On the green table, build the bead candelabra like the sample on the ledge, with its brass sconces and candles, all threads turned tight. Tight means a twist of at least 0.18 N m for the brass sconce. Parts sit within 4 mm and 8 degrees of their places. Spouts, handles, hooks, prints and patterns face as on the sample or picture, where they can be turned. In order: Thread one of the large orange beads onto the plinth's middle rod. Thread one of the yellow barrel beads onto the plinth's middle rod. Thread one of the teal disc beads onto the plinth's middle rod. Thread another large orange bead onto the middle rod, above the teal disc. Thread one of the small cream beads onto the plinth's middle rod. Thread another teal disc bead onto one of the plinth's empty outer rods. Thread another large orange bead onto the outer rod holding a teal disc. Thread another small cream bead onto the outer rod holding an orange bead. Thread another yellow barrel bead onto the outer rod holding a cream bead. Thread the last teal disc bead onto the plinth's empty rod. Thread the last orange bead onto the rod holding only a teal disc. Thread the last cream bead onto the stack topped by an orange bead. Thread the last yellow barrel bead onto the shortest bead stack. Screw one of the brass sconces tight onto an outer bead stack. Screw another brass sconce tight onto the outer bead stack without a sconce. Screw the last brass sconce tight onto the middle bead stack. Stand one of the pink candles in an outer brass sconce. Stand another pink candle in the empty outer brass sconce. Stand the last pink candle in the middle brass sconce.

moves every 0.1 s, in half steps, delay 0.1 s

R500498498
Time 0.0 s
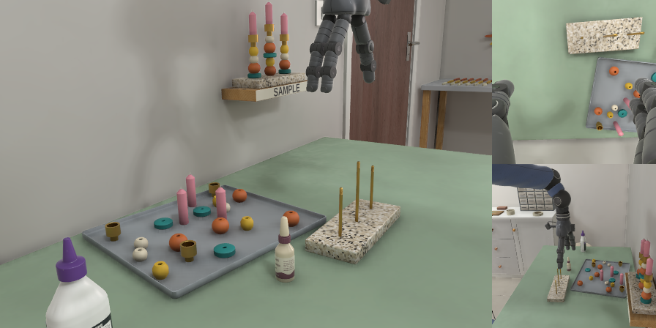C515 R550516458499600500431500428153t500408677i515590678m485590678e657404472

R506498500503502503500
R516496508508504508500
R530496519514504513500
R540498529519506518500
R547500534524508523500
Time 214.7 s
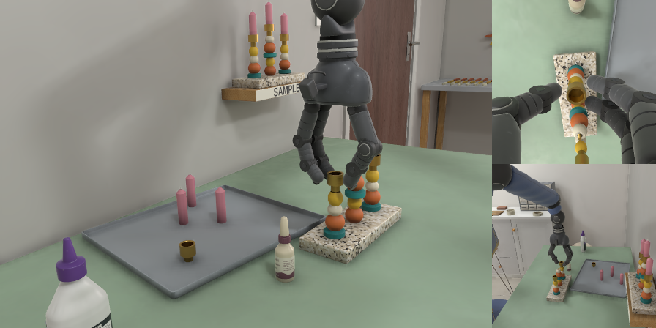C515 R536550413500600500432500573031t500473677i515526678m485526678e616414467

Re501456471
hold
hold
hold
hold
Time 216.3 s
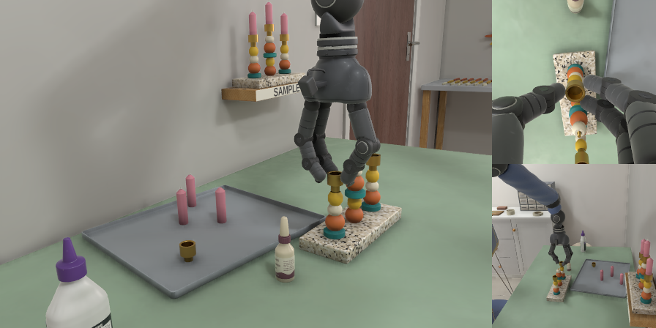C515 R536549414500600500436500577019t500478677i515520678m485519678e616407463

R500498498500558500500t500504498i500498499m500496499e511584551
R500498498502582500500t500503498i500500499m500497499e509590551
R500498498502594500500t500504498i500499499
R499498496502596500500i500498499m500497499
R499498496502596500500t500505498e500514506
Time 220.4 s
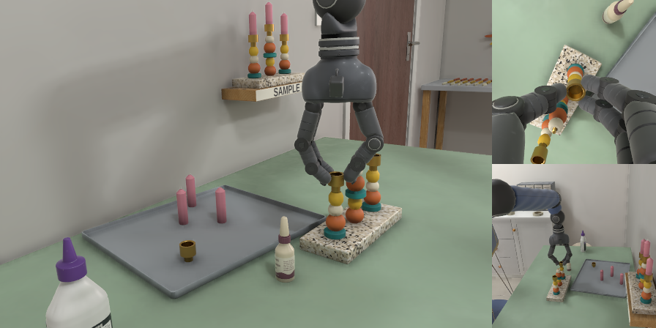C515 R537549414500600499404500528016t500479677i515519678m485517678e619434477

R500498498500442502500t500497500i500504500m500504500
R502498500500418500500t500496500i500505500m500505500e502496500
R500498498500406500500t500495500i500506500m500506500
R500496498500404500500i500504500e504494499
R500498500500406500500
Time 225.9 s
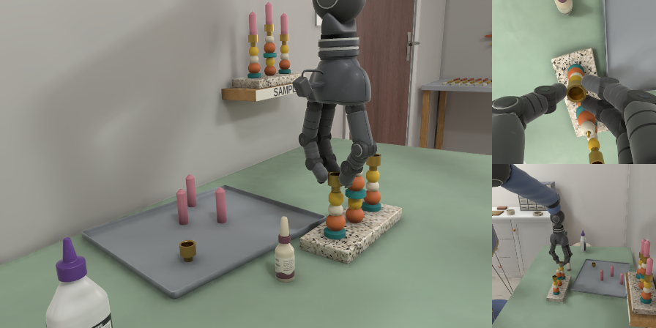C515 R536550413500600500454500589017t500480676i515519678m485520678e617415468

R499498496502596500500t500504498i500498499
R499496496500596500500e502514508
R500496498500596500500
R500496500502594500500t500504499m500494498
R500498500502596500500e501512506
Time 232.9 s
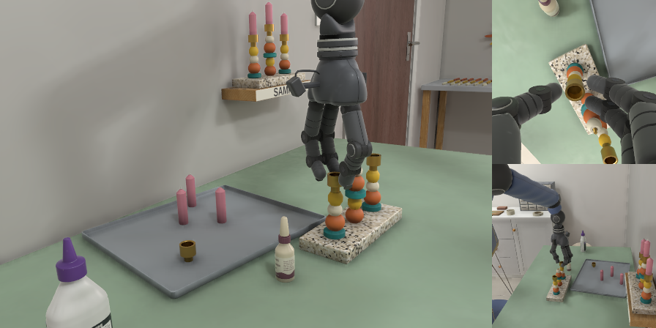C515 R536550414500600500452500588031t500473676i515526678m485526678e617418469

R500498498500484500500
R501498498500488500500
R501496498500488500500
R501498498500486500500
R501498498500486500500
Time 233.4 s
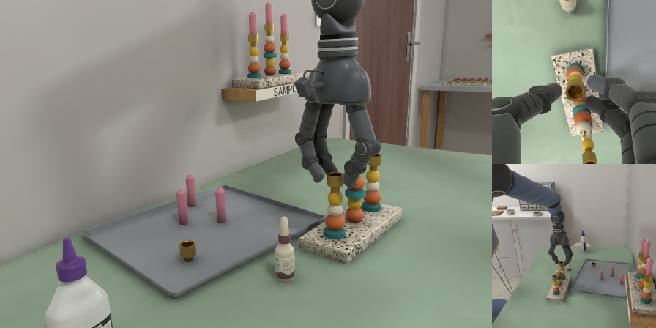C515 R536550414500600500440500580031t500473676i515526678m485526678e618419470

R499500494500486500500e494472485
R498500492500486500500e485412448
R501494498500488500500e483382422
R505490503e495422448
R505494503500498502500e504476484
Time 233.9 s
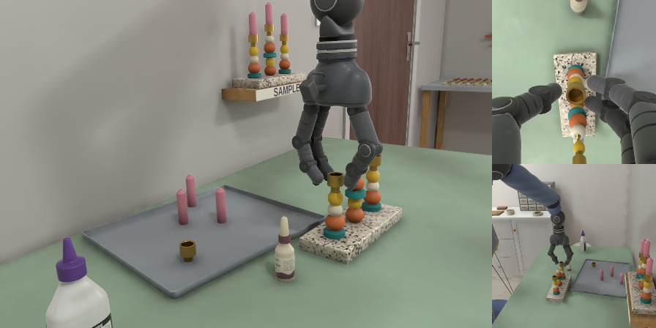C515 R536550413501600500431500572031t500473676i515526678m485526678e614404460

hold
hold
R499496496
hold
R501496496500502500500t500505500i500492500m500492500
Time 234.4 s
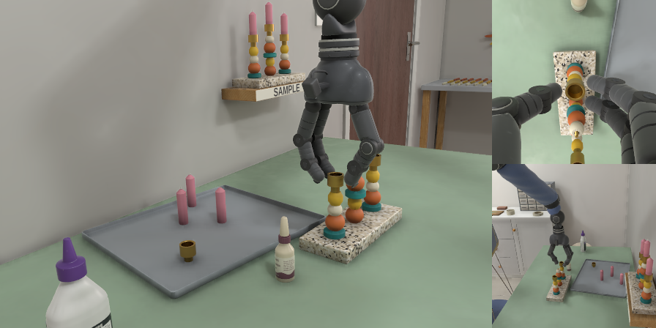C515 R536550414500600500430500572031t500473676i515526678m485526678e615400457

R501498496500504500500i500490500m500490500e502520516
R499498496500506500500i500495500m500495500e503530522
R499498496500508500500t500505500i500495500m500495500e503530520
R499496496500514500500t500504500i500501500m500501500e506532523
R499496496500524500500t500502500i500499500m500499500e505542530
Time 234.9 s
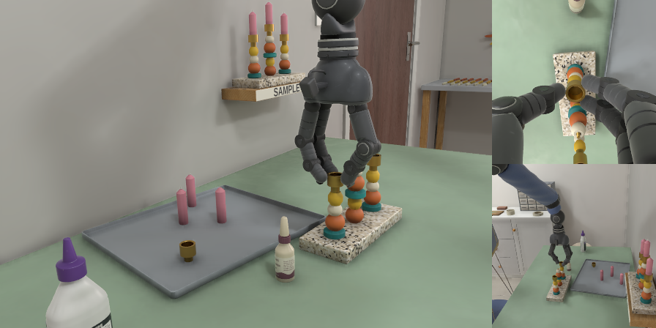C515 R536550414500600500434500575018t500478677i515519678m485519678e616405461

R499498496500544500500t500501499i500498499m500497499e509568545
R499500496502572500500e511596559
R500498498502588500500t500502499i500497499m500494498
R500498498500596500500
R499496496502596500500
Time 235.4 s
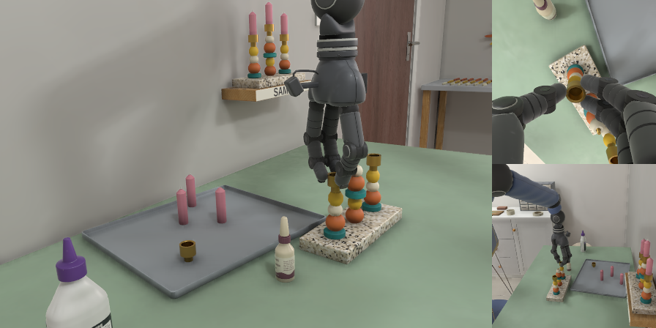C515 R536550414500600500479500598017t500479676i515517678m485520678e617420470

R500498498502596500500
R500498498500594500500e501514506
R500496498500596500500
R500496498500596500500
R500498498502594500500e500514506
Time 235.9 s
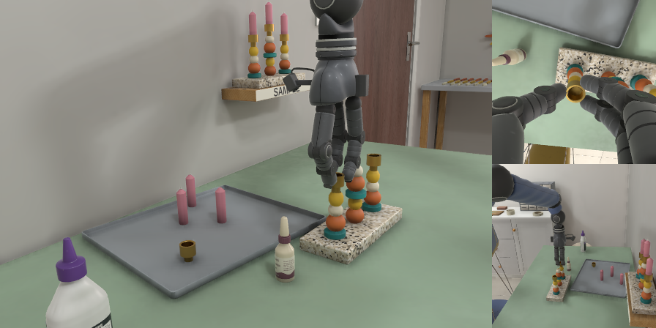C515 R536550414500600500570500571017t500479676i515517678m485519678e618425473

R500498498502594500500
R500496498502596500500e504510507
R502496500500596500500
R502496500500594500500e506512507
R502498500500596500500
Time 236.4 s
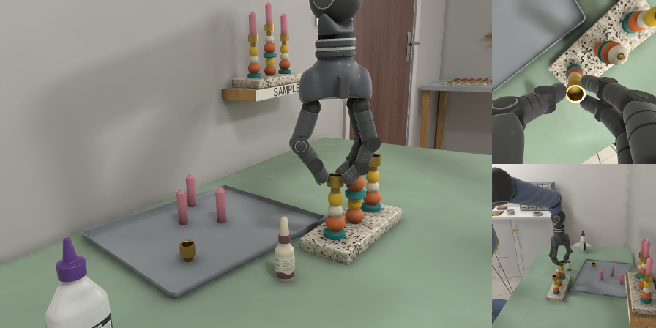C515 R535550414500600500600500500017t500479676i515517678m485519678e618427474

R502496500502596500500e503512505
R502496500502596500500
R501498498502594500500e501510506
R502498500500592500500e504498501
R502496500500594500500e506492499
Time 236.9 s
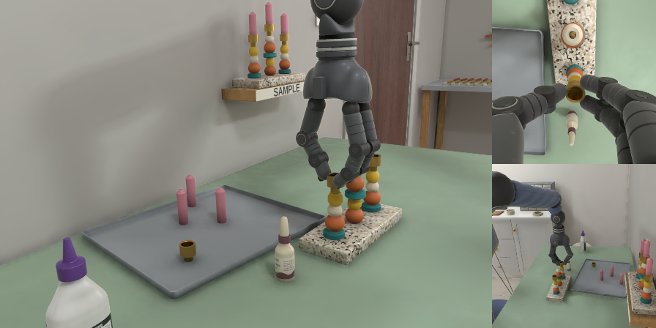C515 R536550414500600500556500417017t500479676i515517678m485519678e619428475

R502496500500594500500
R503496497500594500500
R503498497502596500500e501512506
R503498497501596498500
R501496498500594500500i500500501e500510502
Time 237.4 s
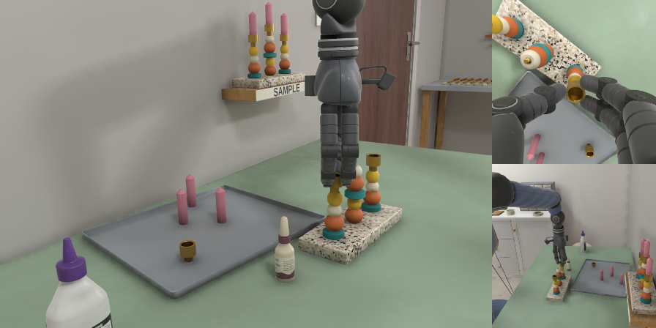C515 R536550414500600500479500402017t500479676i515516677m485519678e619430475

R501498498500596500500
R503496497500596500500e503510503
R503498497500596500500
R503498495502596500500t500503499
R503498495502596500500e499510504
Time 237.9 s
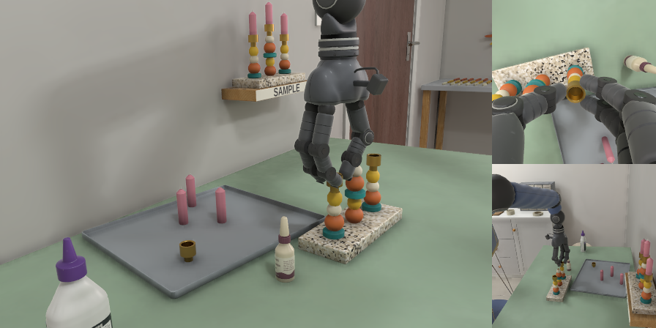C515 R537550414500600500407500463017t500479676i515517678m485520678e619433476

R501498496500590500500
R501496498500578500500i500500499
R501496498500558500500e502506501
R501496498500528500500
hold
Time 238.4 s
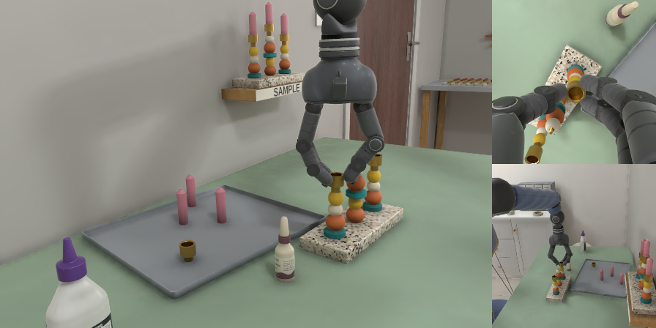C515 R537550414500600500404500528017t500479676i515517678m485520678e619433477

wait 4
R501498498
hold
hold
R501498498500498500500t500502500i500499500m500496499
R501498498500492500500t500501500m500499500
R500496500500482500500t500499500i500501500m500501500
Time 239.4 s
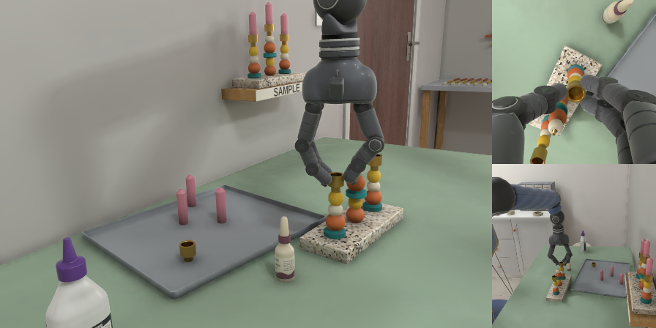C515 R537550414500600500404500529017t500479676i515518678m485520678e619433477

R500498502500468500500t500498500i500502500m500502500
R500498502500442500500t500496500i500504500m500504500
R500498502500418500500t500495500i500505500m500505500e501494498
R500496500500408500500i500507500m500505500
R500496498500406500500t500497500e504494501
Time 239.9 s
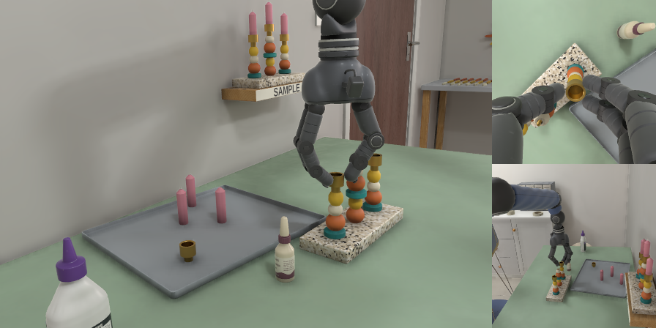C515 R537550415500600500401500487025t500475677i515521678m485523679e619433477

R500498498500404500500i500503500
R500498500500404500500i500501500e502496500
R500498500500404500500
R500496498500404502500e504494499
R500496498500402502500
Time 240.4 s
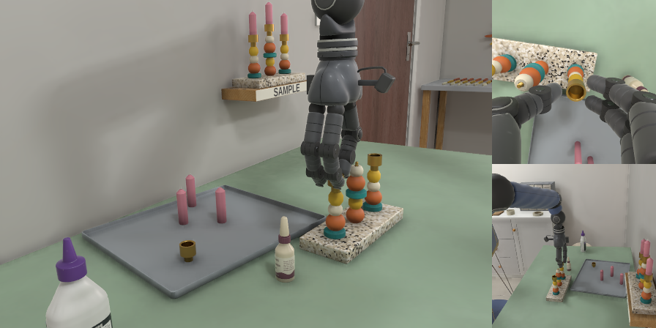C515 R536550415500600500456500410032t500473677i515526678m485527679e619430476

R500496498500404500500e501492498
R500498498500406500500
R499498496500404500500e502494500
R499498496500404500500
R499496496500406500500e499492496
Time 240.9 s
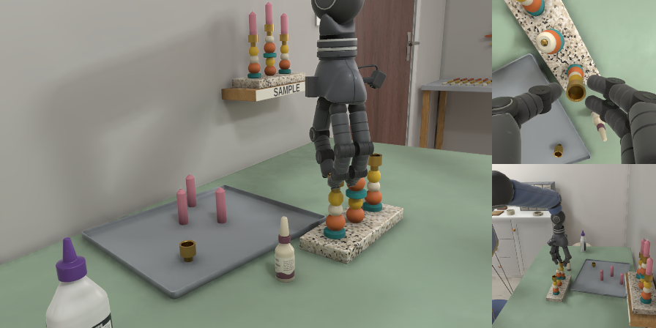C515 R536550415500600500535500406032t500473677i515526678m485527679e619428475

R499496496498416500500
R500496498498430500500
R501498498500458500500
Re500496498
R501496498500498500500
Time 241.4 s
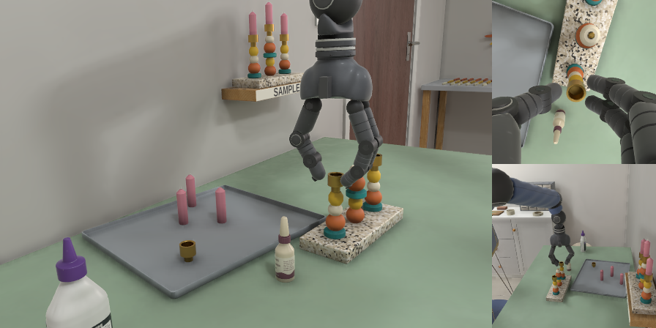C515 R536550415500600500586500450032t500473677i515526678m485527679e619427474

R501496498
hold
hold
hold
Rt500505500i500495500m500494500
hold
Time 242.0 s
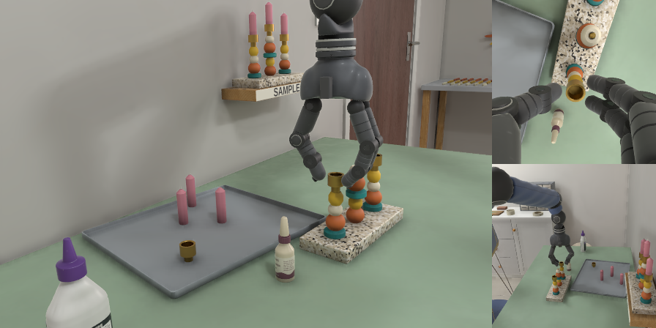C515 R536550415500600499587500450030t500473677i515526678m485526679e619426474

Rt500505500i500495500m500494500
Rt500505500i500495500m500494500
Rt500505500i500495500m500494500
Rt500501500i500495500m500494500
Rt500499500i500498500m500499499
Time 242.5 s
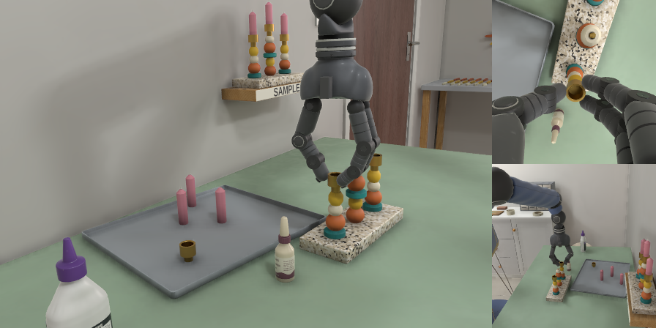C515 R536550415500600499587500450018t500478677i515518679m485518679e619426474

Rt500512495i500492497m500490496
Rt500524489i500484493m500483492
Rt500532484i500478490m500476489
R501498496t500530485
R501502496502504500500
R501506498502512500500t500528486m500476489
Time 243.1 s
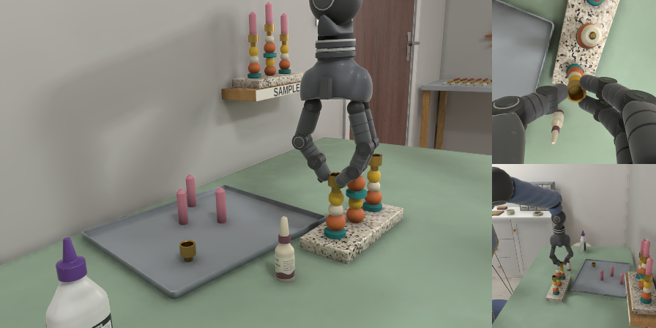C515 R536550415500600499587500450013t500482676i515516677m485517678e619426474

R501508498500524500500
R502510500500546502500
R502508500502574500500e500514506
R502508500502592500500e500514506
R501508498502596500500e502514508
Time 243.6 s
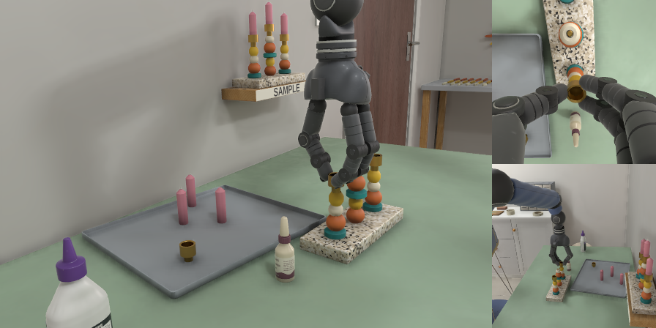C515 R536550415500600500550500414012t500482676i515516677m485517677e618428474

R502508500502598500500e500520508
R501508498502600500500e500520508
R501508498500600500500e502518508
R503508497500598500500e501516506
R503508497502598500500e500516506
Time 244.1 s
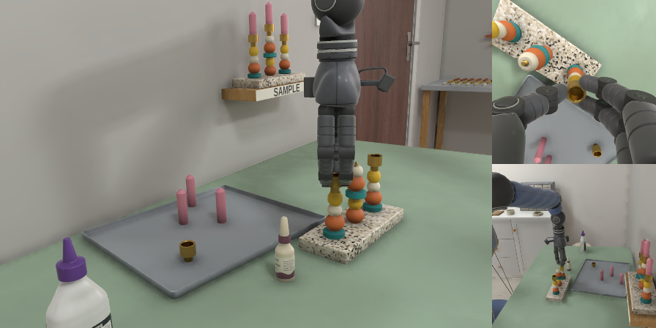C515 R536550415500600499472499404012t500482676i515515677m485517677e619430475

R504508499501572498500e499514504
R502508500501532498500i500482493
hold
R501508498500502500500
hold
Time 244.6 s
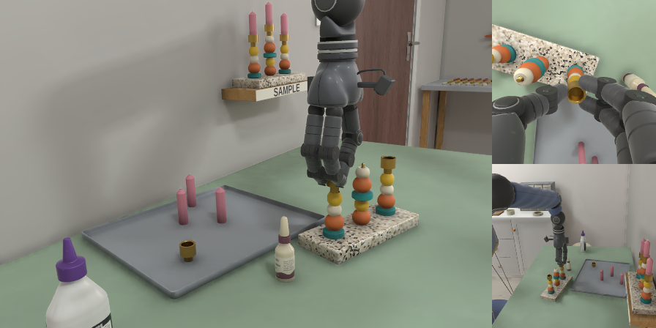C515 R536550415500600500436500423012t500482676i515515676m485518677e619431476

Rt500526488i500484494m500478492
R501504498t500512496i500493498m500490497
R501502498t500499500i500501500m500500501
R501500498t500498500i500502500m500501500
R501498498t500497500i500503500m500502500
Rt500497499i500504500m500503499
Rt500493500i500509501m500507500
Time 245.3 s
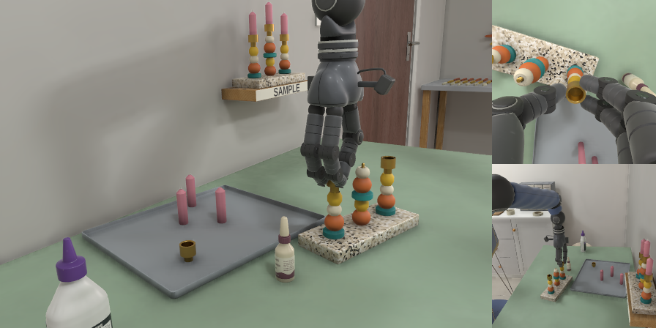C515 R537550415500600500436500423018t500479676i515517677m485520678e619431476

Ri500511501m500508500
Ri500508501m500506500
Rm500502500
R500496498
R498498499
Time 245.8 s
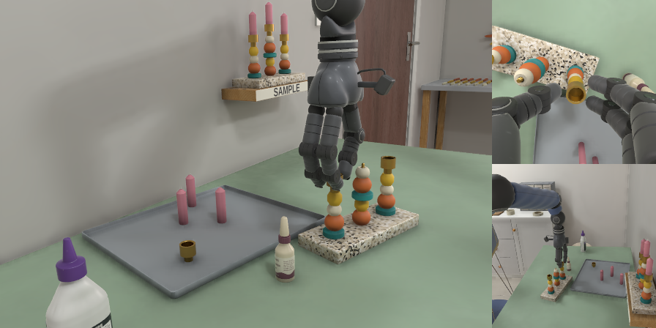C515 R537550415500600500436500423033t500472676i515527678m485528678e619431476

R498498499
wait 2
Rt500501500i500499500m500499500
Rt500504500i500496500m500496500
hold
Rt500504500i500496500m500496500
